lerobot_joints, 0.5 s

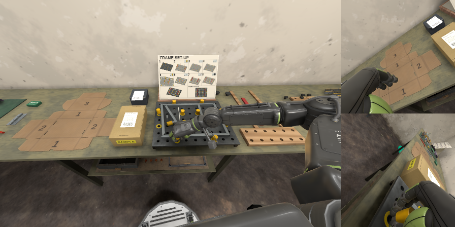R joints 90 55 -114 117 90 -25 -35, 413 -107 882, 25 8 -97, 5 99 10, 7, tips 15 36 124, 23 55 124, 6 62 126, -10 43 56, -22 42 51. L joints 74 108 -35 120 104 -86 20, 303 431 1178, 0 0 -100, -100 0 0, 96, tips 15 12 123, 21 -106 124, 4 -106 125, -13 -107 122, -28 -104 102. Torso joints 419. Base. Head -10 45. Camera 101 -13 1391, 70 -12 -71, -18 -98 0
{"right_j1.pos": 90.4, "right_j2.pos": 54.7, "right_j3.pos": -113.5, "right_j4.pos": 117.2, "right_j5.pos": 90.5, "right_j6.pos": -25.3, "right_j7.pos": -35.4, "right_grip.pos": 7, "right_thumb_x.pos": 14.5, "right_thumb_y.pos": 36.4, "right_thumb_z.pos": 123.9, "right_index_x.pos": 22.8, "right_index_y.pos": 55.2, "right_index_z.pos": 124.1, "right_middle_x.pos": 6.3, "right_middle_y.pos": 61.5, "right_middle_z.pos": 125.9, "right_ring_x.pos": -10.1, "right_ring_y.pos": 43.1, "right_ring_z.pos": 56.5, "right_little_x.pos": -22.1, "right_little_y.pos": 41.9, "right_little_z.pos": 51.3, "left_j1.pos": 74.0, "left_j2.pos": 107.6, "left_j3.pos": -34.6, "left_j4.pos": 120.5, "left_j5.pos": 103.8, "left_j6.pos": -86.1, "left_j7.pos": 19.6, "left_grip.pos": 100, "left_thumb_x.pos": 15.1, "left_thumb_y.pos": 12.0, "left_thumb_z.pos": 123.1, "left_index_x.pos": 21.1, "left_index_y.pos": -105.7, "left_index_z.pos": 124.2, "left_middle_x.pos": 4.0, "left_middle_y.pos": -106.2, "left_middle_z.pos": 125.3, "left_ring_x.pos": -12.5, "left_ring_y.pos": -106.9, "left_ring_z.pos": 121.5, "left_little_x.pos": -28.1, "left_little_y.pos": -104.4, "left_little_z.pos": 102.2, "t1.pos": 419.1, "forward.pos": 0.0, "left.pos": 0.0, "turn_left.pos": 0.0, "pan.pos": -10.1, "tilt.pos": 44.9}

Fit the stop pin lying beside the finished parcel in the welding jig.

{"right_j1.pos": 89.1, "right_j2.pos": 53.2, "right_j3.pos": -111.1, "right_j4.pos": 113.2, "right_j5.pos": 102.8, "right_j6.pos": -29.8, "right_j7.pos": -43.3, "right_grip.pos": 0, "right_thumb_x.pos": 13.5, "right_thumb_y.pos": 37.8, "right_thumb_z.pos": 123.4, "right_index_x.pos": 22.8, "right_index_y.pos": 57.3, "right_index_z.pos": 125.0, "right_middle_x.pos": 6.4, "right_middle_y.pos": 58.6, "right_middle_z.pos": 124.8, "right_ring_x.pos": -10.0, "right_ring_y.pos": 41.6, "right_ring_z.pos": 60.0, "right_little_x.pos": -21.0, "right_little_y.pos": 40.8, "right_little_z.pos": 53.8, "left_j1.pos": 74.0, "left_j2.pos": 107.6, "left_j3.pos": -34.7, "left_j4.pos": 120.5, "left_j5.pos": 103.8, "left_j6.pos": -86.1, "left_j7.pos": 19.6, "left_grip.pos": 100, "left_thumb_x.pos": 15.0, "left_thumb_y.pos": 12.0, "left_thumb_z.pos": 123.1, "left_index_x.pos": 21.1, "left_index_y.pos": -105.6, "left_index_z.pos": 124.2, "left_middle_x.pos": 4.0, "left_middle_y.pos": -106.2, "left_middle_z.pos": 125.3, "left_ring_x.pos": -12.6, "left_ring_y.pos": -106.9, "left_ring_z.pos": 121.5, "left_little_x.pos": -28.2, "left_little_y.pos": -104.3, "left_little_z.pos": 102.2, "t1.pos": 419.1, "forward.pos": 0.0, "left.pos": -0.2, "turn_left.pos": 0.0, "pan.pos": -10.0, "tilt.pos": 44.9}
